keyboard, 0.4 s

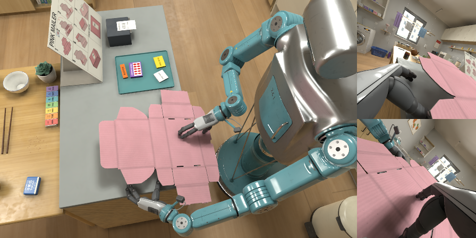R 102 1075 475, -37 93 -6, -87 -37 -33, 96, tips 14 -12 123, 21 101 126, 4 107 125. L -94 1070 260, -24 37 90, 97 9 23, 96, tips 15 12 123, 21 -105 124, 4 -106 125. Base. Camera 1907, 3 89 45, 100 -4 0

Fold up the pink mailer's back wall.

R> thumb 2 -1 0 index 0 2 -1 L> a4 r4 w32 i5 e1 l3
